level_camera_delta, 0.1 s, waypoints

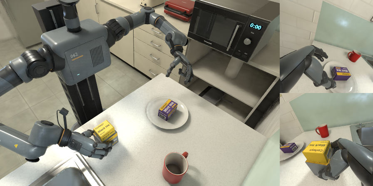R -136 636 354, 56 63 54, 69 -1 -72, 56, tips 16 8 124, 27 80 125, 6 81 124, -16 81 121. L 186 554 640, -41 57 -71, -87 0 50, 76, tips 16 -1 124, 28 -93 125, 6 -93 125, -13 -41 67. Camera 682, 1 72 69, 100 -1 0

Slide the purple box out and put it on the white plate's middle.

R500501500500499500498t500499500i500501500m500501500r500501500 L501500501500502500501t500501500i500500500m500500500r500500499
